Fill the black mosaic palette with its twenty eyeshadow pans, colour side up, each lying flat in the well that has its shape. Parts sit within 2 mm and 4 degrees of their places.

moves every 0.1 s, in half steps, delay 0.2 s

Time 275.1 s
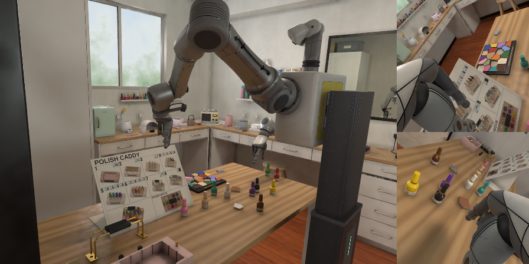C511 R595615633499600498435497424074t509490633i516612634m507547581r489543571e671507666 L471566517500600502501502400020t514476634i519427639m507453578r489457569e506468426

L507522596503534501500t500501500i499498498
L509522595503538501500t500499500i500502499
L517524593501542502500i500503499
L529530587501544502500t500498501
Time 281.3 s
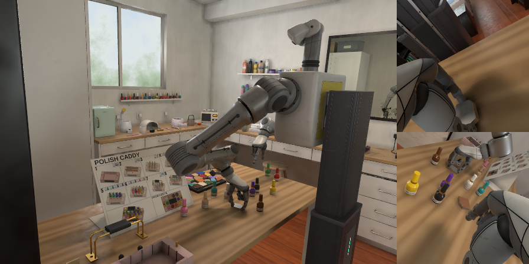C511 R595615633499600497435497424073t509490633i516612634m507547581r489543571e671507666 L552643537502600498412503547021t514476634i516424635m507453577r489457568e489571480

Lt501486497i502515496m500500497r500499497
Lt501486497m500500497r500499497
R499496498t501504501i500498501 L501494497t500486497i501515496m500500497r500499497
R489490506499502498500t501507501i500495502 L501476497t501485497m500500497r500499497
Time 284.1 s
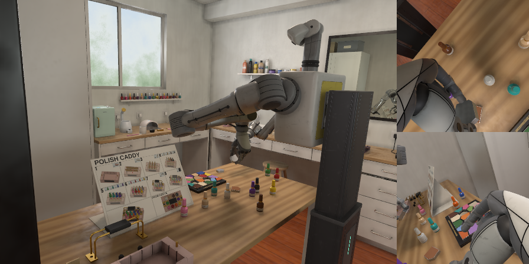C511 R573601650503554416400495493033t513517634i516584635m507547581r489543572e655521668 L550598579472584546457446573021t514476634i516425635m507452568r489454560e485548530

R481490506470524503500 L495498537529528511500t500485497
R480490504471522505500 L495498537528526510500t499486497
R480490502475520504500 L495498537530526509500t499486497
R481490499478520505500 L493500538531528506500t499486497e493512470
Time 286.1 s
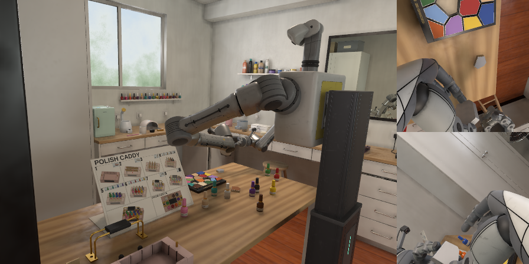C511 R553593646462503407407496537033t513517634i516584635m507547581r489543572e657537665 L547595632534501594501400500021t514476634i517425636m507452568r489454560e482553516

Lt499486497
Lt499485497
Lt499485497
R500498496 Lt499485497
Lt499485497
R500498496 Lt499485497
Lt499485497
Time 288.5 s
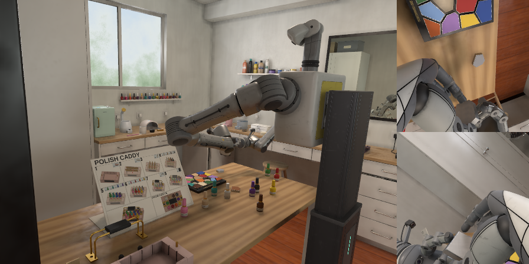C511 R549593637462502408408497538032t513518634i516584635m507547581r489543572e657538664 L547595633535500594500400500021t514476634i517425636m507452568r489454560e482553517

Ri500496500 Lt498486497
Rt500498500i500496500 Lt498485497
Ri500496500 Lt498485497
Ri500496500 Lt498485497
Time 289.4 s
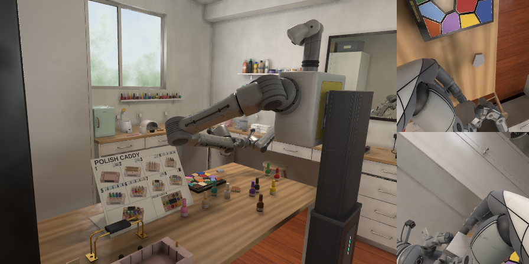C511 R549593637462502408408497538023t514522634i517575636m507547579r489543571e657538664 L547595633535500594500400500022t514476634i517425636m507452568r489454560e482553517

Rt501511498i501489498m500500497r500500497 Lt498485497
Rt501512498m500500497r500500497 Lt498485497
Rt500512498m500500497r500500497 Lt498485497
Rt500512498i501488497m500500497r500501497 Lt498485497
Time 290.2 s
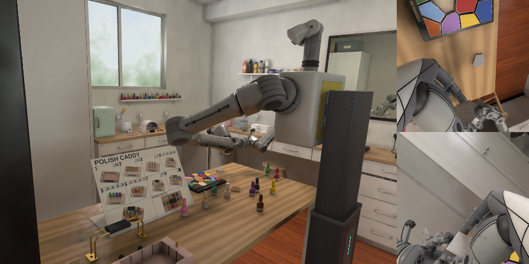C511 R549593637462502408408497538022t514523634i516575635m507547572r489544563e657538664 L547595633535500594500400500022t514476634i517425636m507452568r489454560e482553517

Rt500514497m500501498r500502499 Lt500501500i500499500
Rt500514498i501487497
Rt500514498i501486497 Lt499505500i500495500m500500501r500500501
Rt501514497 Lt499507500i500492500m500501506r500502505
Rt501515497 Lt499505500r500503507
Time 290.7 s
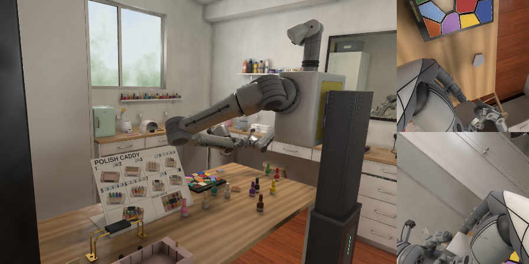C511 R549593637462502408408497538022t514523634i517574635m507548568r489546561e657538664 L547595633535500594500400500025t514478634i517423636m507452568r489454560e482553517

Rt500515497i502486496 Lt500501500m500500507r500503507
Rt500514497 Lm500500506r500501506
Rt500514497 Lm500500505
Rt500515497 L498498492
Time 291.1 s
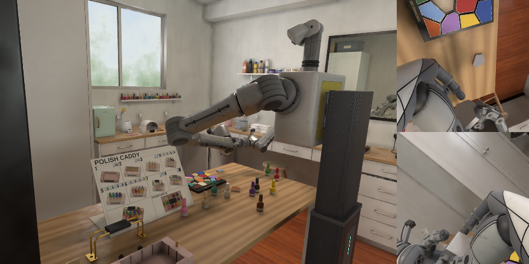C511 R549593637462502408408497538022t514523634i516575635m507548568r489547560e657538664 L547595633535500594500400500034t513484634i517415636m507453575r489457567e482553517

Rt500515497 L497498486m500500502r500500501
Rt500515497 L493498474
Rt500515497 L488498461
Rt500515497 L483498443
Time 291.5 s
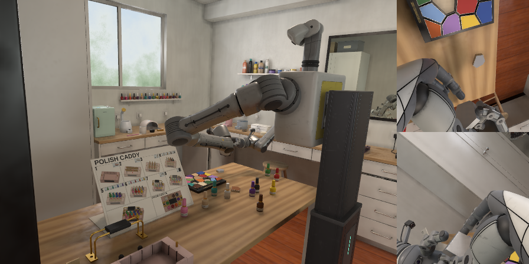C511 R549593637462502408408497538022t514523634i516574635m507548568r489547560e657538664 L547595632535500594500400500033t513483634i517415636m507453580r489457571e482553516

Rt500515497 L477498424e486498424
Rt500515497 L474498419
Rt500515497 L477498424
Rt500515497 L485498447
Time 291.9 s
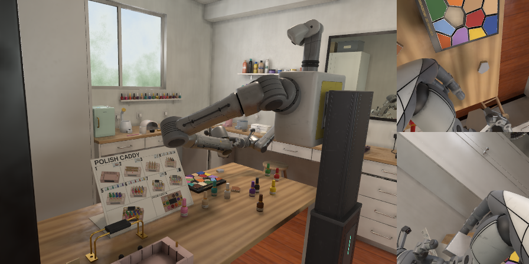C511 R549593637462502408408497538022t514523634i516574635m507548568r489547560e657538664 L542595621535500594500400500033t513483634i517415636m507453580r489457571e479552504

Rt500515497 L492500477
Rt500515497
Rt500515497
Rt500515497
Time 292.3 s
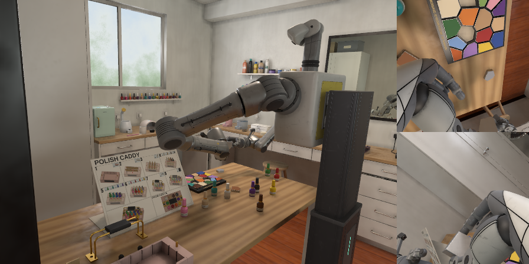C511 R549593637462502408408497538022t514523634i516574635m507548568r489547560e657538664 L538595609535500594500400500033t513483634i517415636m507453580r489457571e477551492

R504506495t500515497 L494496489500498500500
R508518493502496499500t499515497 L481496478498496501500
R508524493506492499500t499515497 L472494474494494501500
R507522496511488499500t499515497 L472492474490488503500
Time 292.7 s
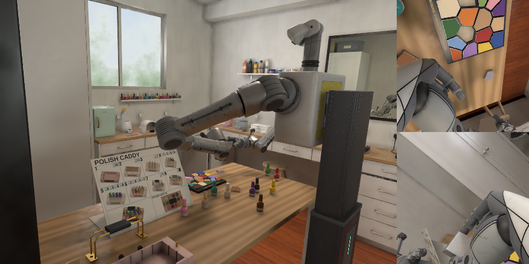C511 R549593637462502408408497538022t514523634i516574635m507548568r489547560e657539664 L538595610535500594500400500033t513483634i517415636m507453580r489457571e477550491

R505520497514484497500t499515497 L472492474487482505500
R505520497518478495500t499515497 L471492472481478503500
R504520495522472495500t499515497i502486497 L470492471477474504500
R504520495526468497500t499515497 L469492469474470503500
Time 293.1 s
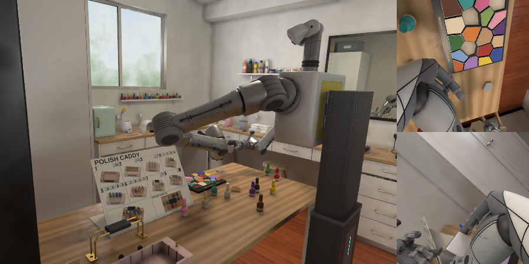C511 R551599636470509405405496530022t514523634i516574635m507548568r489547560e653539664 L531594604526507596502400507033t513483634i517415636m507453580r489457571e474545487

R504520495527466499500t499515497 L469490469471468502500
R504520495528464501500t499515497e436480499 L473488471471466502500e490470533
R503518494529464503500t499515497 L476488472470466500500e493474538
R503516494529464503500t499515497 L478490473470466496500e493466541
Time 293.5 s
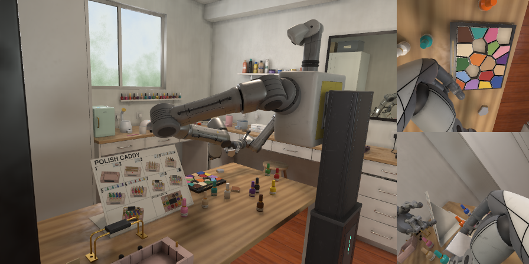C511 R553605635492527404400496507022t514523634i516574635m507548568r489547560e642536665 L523593598505526596501403526033t513483634i517415636m507453580r489457571e472537490

R503516494530464504500t499515497 L480490472469464494500e493464542
R502516492527464508500t499515497 L483490473469464494500e493464542
R502514492526464511500t499515497 L483490473470466491500
R505514493526464511500t499515497 L483492473472466490500
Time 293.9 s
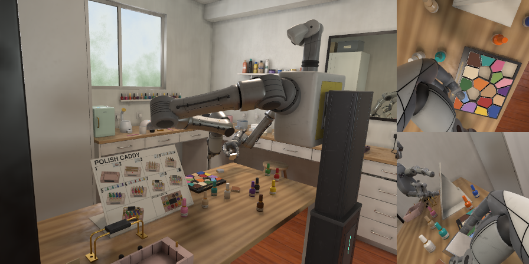C511 R555610635517547413402496479022t514523634i516574635m507548568r489547560e630532665 L516592591482546587491411545033t513483634i517415636m507453580r489457571e470531497

R504514491526466513500t499515497 L486490474473464488500
R506516490524466514500t499515497 L487490473473464485500
R507516492525464516500t499515497 L487490473473466485500
R506516490523464517500t499515497 L486492471474466482500
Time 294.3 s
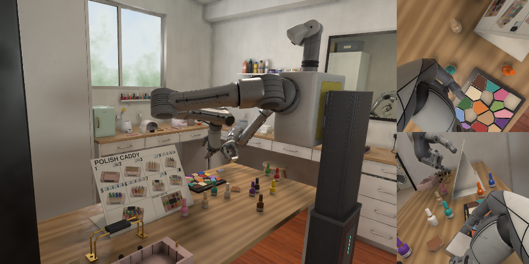C511 R556615634533564431412495453022t514523634i516574635m507548568r489547560e622529663 L511591585466564569471423558033t513483634i517415636m507453580r489457571e470524503

R506514490521464518500t499515497 L488492470476466481500
R507516492519466519500t499515497 L488492470478464480500
R507516492517466523500t499515497 L490492469479464478500
R509516491515464524500t499515497 L492492468482466476500
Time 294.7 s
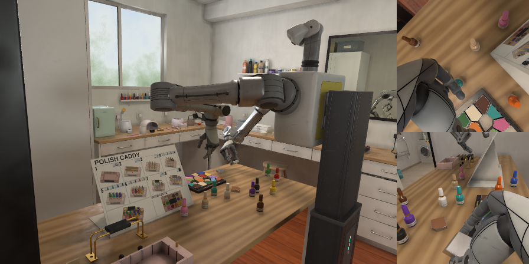C511 R557620633540579453428495431022t514523634i516574635m507548568r489547560e616526662 L508590578460580546448440560033t513483634i517415636m507453580r489457571e469518504

R510518492515464524500t499515497 L491492466484466475500
R510520492513466525500t499515497 L490492465484466475500
R510520492512466526500t499515497 L491492462486466474500
R512522493509466525500t499515497 L494494460487466473500
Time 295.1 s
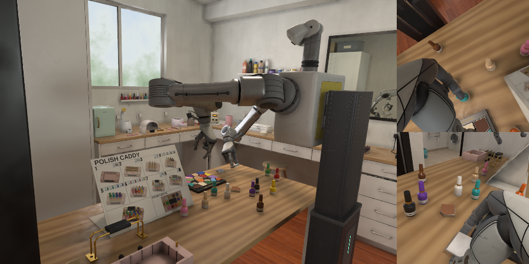C511 R559625633535590474450494413022t514523634i516574635m507548568r489547560e614525662 L505589570466591523424459551033t513483634i517415636m507453580r489457571e468514499

R511524494507466526500t498515497 L495494457490468474500
R511526494504468525500t498515497 L496494455491468475500
R509526495504472523500t498515497 L496496452493470474500
R510524497503476521500t498515497 L497494454495474478500
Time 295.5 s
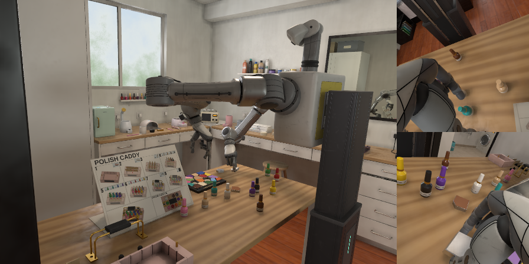C511 R560630632521597489475494403022t514523634i516574635m507548568r489547560e614526662 L504588561481598507408480533033t513483634i517415636m507453580r489457571e468513489

R508522498502480517500t498515497 L498494458497478481500
R506518499500484513500t498515497 L500496462499482485500
R504514498499488507500t498515497 L499496448499488489500
Rt498515497 L499492423499494494500
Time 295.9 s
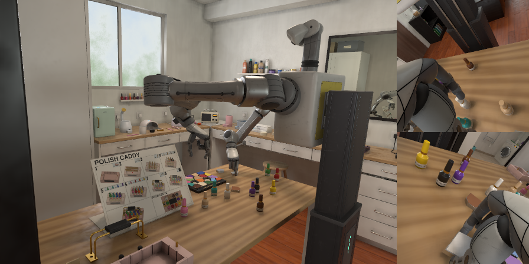C511 R561636632508600494495495400022t514523634i516574635m507548568r489547560e616529662 L503587551497600500401497514033t513483634i517415636m507453580r489457571e469512476

Rt498515497 L499488402e527462419
Rt498515497e495496498 L502488392e532454417
Rt498515497 L502488392
Rt498515497 L501488390
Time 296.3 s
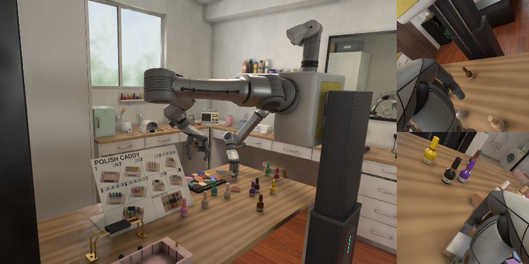C511 R561639632505600494501494400022t514523634i516574635m507548568r489547560e616531661 L502586535502600500400502507033t513483634i517415636m507453580r489457571e473506460

Rt498515497 L502490392
Rt498515497 L501490393
Rt498515497 L501488393
Rt498515497 L502488396
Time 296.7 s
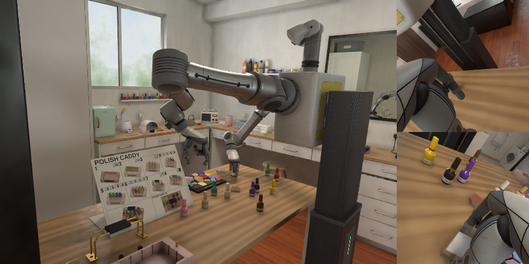C511 R561638631505600494500494400022t514523634i516574635m507548568r489547560e615530661 L502584511502600501400502507033t513483634i517415636m507453580r489457571e483495440

Rt498515497 L502490408
Rt498515497 L502492428
Rt498515497 L502494453
Rt498515497 L501498481
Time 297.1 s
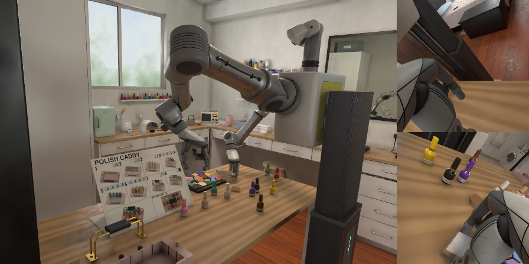C511 R561638631505600494500494400022t514523634i516574635m507548568r489547560e615530661 L501582491502600501400502507033t513483634i517415636m507453580r489457571e496483427

Rt498515497
Rt498515497 L503498501
Rt498515497
R504498500501500502500t498515497
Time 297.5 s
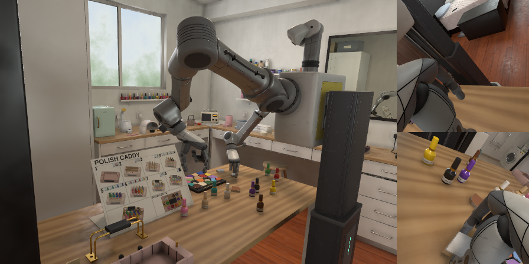C511 R561638632505600494500494400022t514523634i516574635m507548568r489547560e615530661 L500581483503600500400503508033t513483634i517415636m507453580r489457571e500480425

Rt498515497
Rt498515497 L504498500
Rt498515497 L505498502
Rt497515497
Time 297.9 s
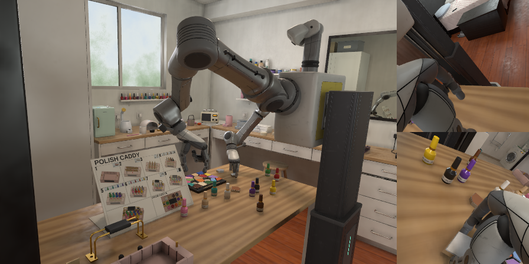C511 R561638632504600495500495400022t514523634i516574635m507548568r489547560e616530661 L500581483502600500400503508033t513483634i517415636m507453580r489457571e500480425

Rt497515497
Rt497515497
Rt497515497
R502504499500502500500t497515497
R500510500501502502500t497515497
R502514499501502502500t497515497
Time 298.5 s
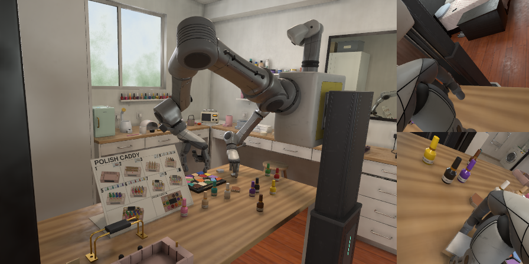C511 R561638632504600495500495400022t514523634i516574635m507548568r489547560e616530661 L501581483503600500400503508033t513483634i517415636m507453580r489457571e500480425

R503514501t497515497
R503514501t497515497
R502510499t498511498i502489498
R502504499t499504499i500496499
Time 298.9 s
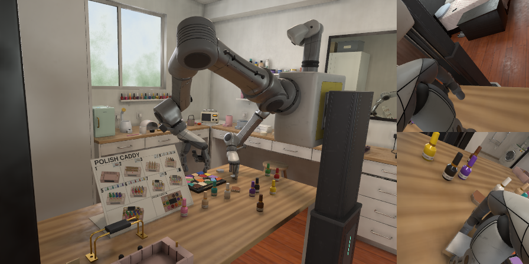C511 R561641632504600495499495400022t514523634i516574635m507548568r489547560e616533661 L501581483503600500400503508033t513483634i517415636m507453580r489457571e500480425

R502502499t500499500i499500500
Ri500501500
Rt500499500
Rt500498500i501500500
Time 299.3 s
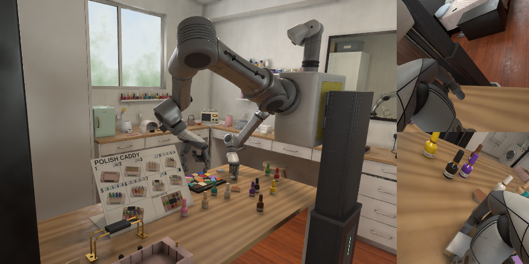C511 R561643632504600495499495400023t514522634i516576636m507548568r489547560e615534660 L501581483502600500400502508033t513483634i517415636m507453580r489457571e500480425

Rt499496500i500502499
Rt499492500i500508499m500499504r500499503
Rt498491500i499509499m500498507r500499506
Rt499491500i500505500m500498508r500499506
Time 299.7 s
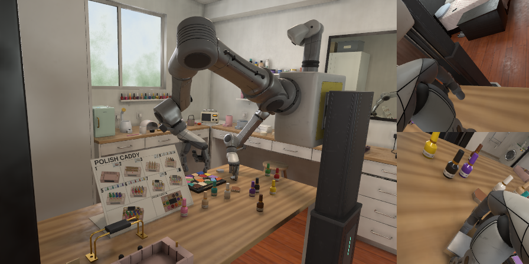C511 R561643631504600495499495400025t514522634i517578636m507548568r489547560e615534660 L501581483503600500400503508033t513483634i517415636m507453580r489457571e500480425

Rt499493500m500500507r500499506
Rm499501505r500498504
Rr500498504
Rt499496501m500500502
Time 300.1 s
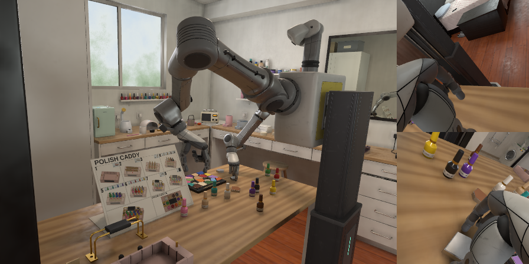C511 R561643631504600495499495400034t513515634i516585635m507546576r489545567e615534660 L501581483503600500400503508033t513483634i517415636m507453580r489457571e500480425

hold
R504498503t500497501
R503478501t500498500
R502456499
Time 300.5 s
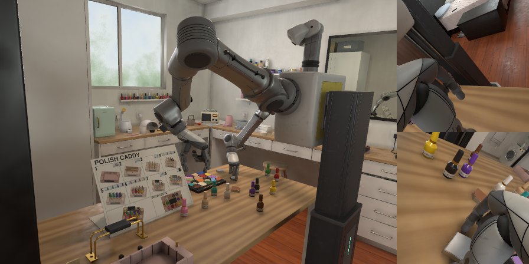C511 R561643631504600496499496400036t513514634i517585635m507547580r489543571e615534660 L501581483502600500400503508033t513483634i517415636m507453580r489457571e500480425

R502444499t501504500
R504446498t501505500
R504466498
R503488501
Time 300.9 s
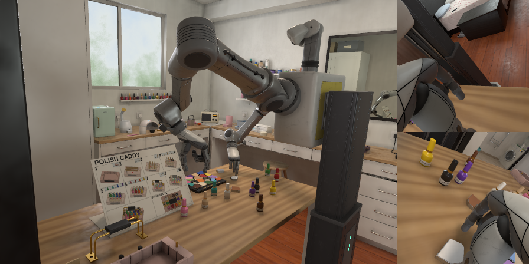C511 R561635632503600496499496400036t512513634i517585635m507547580r489543571e617528662 L501581483503600500400503508033t513483634i517415636m507453580r489457571e500480425

hold
hold
hold
hold
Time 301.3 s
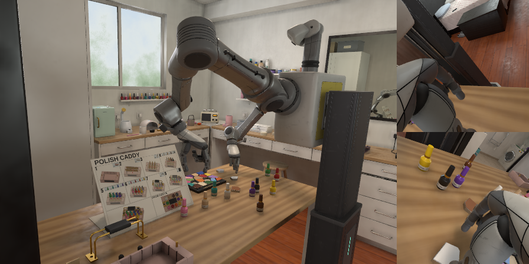C511 R561631631504600495499495400032t513517634i517585635m507547580r489543571e618524663 L501581483503600500400503508033t513483634i517415636m507453580r489457571e500480425

R504498500
R505500502
hold
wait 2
Rt500499500i500501501
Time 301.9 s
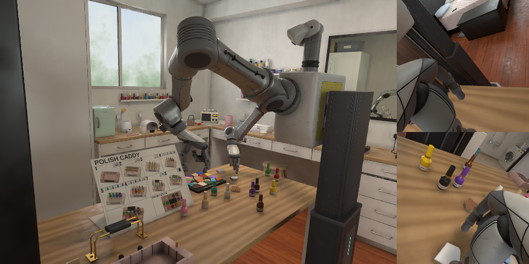C511 R561631632504600495499495400032t513517634i517585635m507547580r489543571e618525663 L501581483503600500400503508033t513483634i517415636m507453580r489457571e500480425

Rt499494501i499508502
Rt497484501i499517501
Rt496477499i500522499
Rt497480498i501518498
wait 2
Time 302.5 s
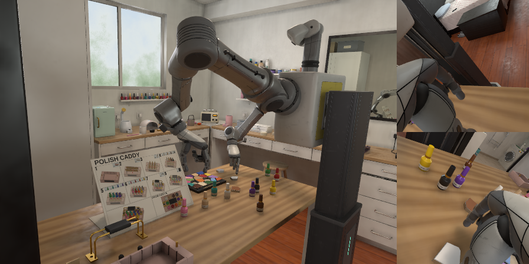C511 R561631632504600495499495400057t510502635i516603636m507547580r489543571e618525663 L501581483503600500400503508033t513483634i517415636m507453580r489457571e500480425

hold
hold
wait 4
R503482501500504500500t501505501i500492501
R503468501500512500500t501509501i499489501
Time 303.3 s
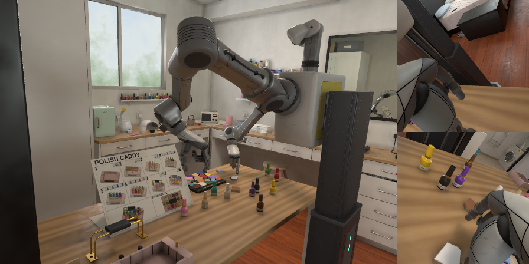C511 R561631632504600495499495400073t509490633i517612634m507547580r489543571e618525663 L501581483503600500400503508033t513483634i517415636m507453580r489457571e500480425

R503468501501528502500t502511501i500488501
R504472498501542502500t502510500i500489499
R504472500498554501500t502509499i500489496
R504472500498564501500t502509496i500490492
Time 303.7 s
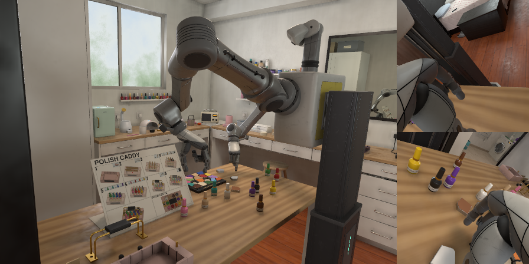C511 R561626632503600496484496401056t510501634i516599636m507547580r489543571e622521665 L501581483503600500400503508033t513483634i517415636m507453580r489457571e500480425

R505476502501568502500t502509493i500491490
R504476500501568502500t503510490i500495494
R504478500501566502500t502509492i500496496
R503480501501566502500t501503496i500497499
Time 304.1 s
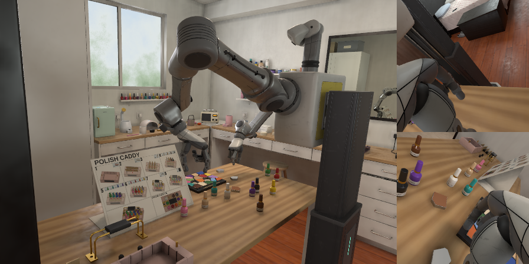C511 R561620632500600495440496420036t513513629i517584626m507547580r489543571e635516668 L501581483503600500400503508033t513483634i517415636m507453580r489457571e500480425

R503482501501568502500t500501498
R501486502501568502500
R500498500501568502500t500502500
R502512499501568502500t499500502i500498499
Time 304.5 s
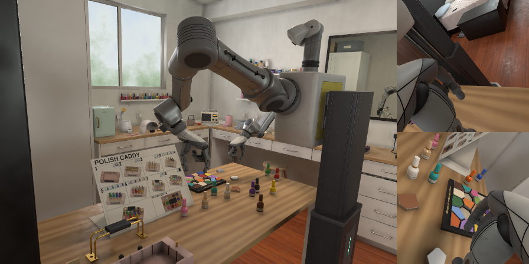C511 R561616632498600496412497453029t514519623i517581624m507547580r489543571e644510669 L501581483503600500400503508033t513483634i517415636m507453580r489457571e500480425

R504518498503568501500t500503501i501495498m500500498r500500498
R504518498503566501500t500501499i500500499m500501500r499500500
R502518499503566501500t500502499i500499500r500501500
R502520499502568499500t500500499i499503501m500500501r500500501
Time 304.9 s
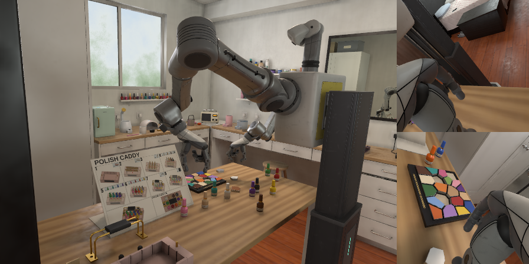C511 R560618632497600498400497509026t515520623i517578622m507547579r489543570e645513669 L501581483503600500400503508033t513483634i517415636m507453580r489457571e500480425

R504520498504568498500e462556489
R504522498504566498500e457554487
R501522497504568500500e449560482
R501522497504568498500e452564478
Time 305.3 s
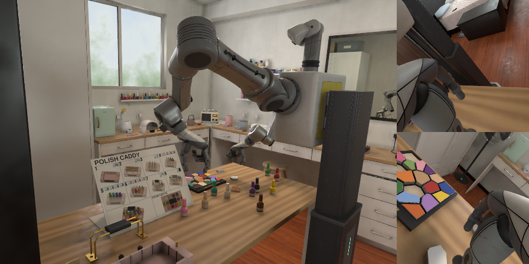C511 R560622632497600500417497556027t515521622i517580623m507547580r489543571e641524668 L501581483502600500400502508033t513483634i517415636m507453580r489457571e500480425

R503522496502568499500e453566473
R501524497502566499500e454562470
R502526499504564498500e458562468
R502528499503562496500e462560468
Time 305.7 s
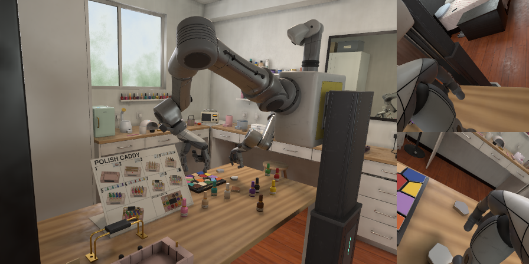C511 R560627632498600501455498589027t515521622i517581623m507547580r489543571e632537664 L501581483502600500400502508033t513483634i517415636m507453580r489457571e500480425

R503526496501552497500e470550471
R503520496502538499500e479536478
R502512499502520499500
hold
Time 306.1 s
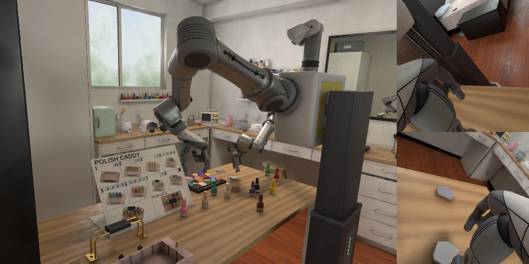C511 R560632632500600502492498600027t515521622i517581623m507547580r489543571e625549658 L501581483502600500400503508033t513483634i517415636m507453580r489457571e500480425

hold
hold
R502510499
R501520497501500502500
R501528497
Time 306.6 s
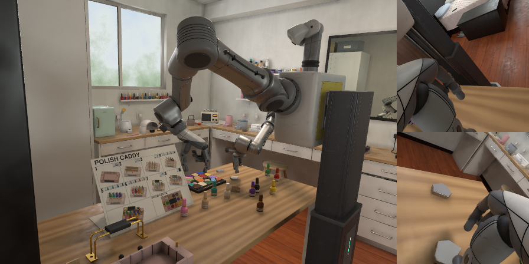C511 R560634632501600503501497600027t515521622i517581623m507547580r489543571e623551656 L501581483502600500400503508033t513483634i517415636m507453580r489457571e500480425

R502532499
R504530498498500501500
R504524498
R503514501
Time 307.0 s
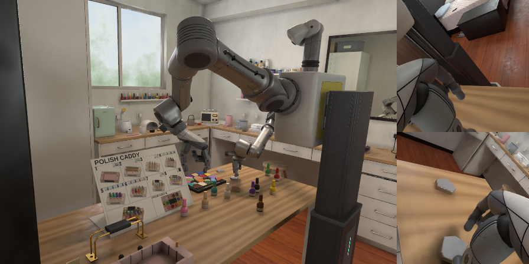C511 R560640632500600503501497600027t515521622i517581623m507547580r489543571e623555654 L501581483503600500400503508033t513483634i517415636m507453580r489457571e500480425

R502508499
Re495498498
hold
hold
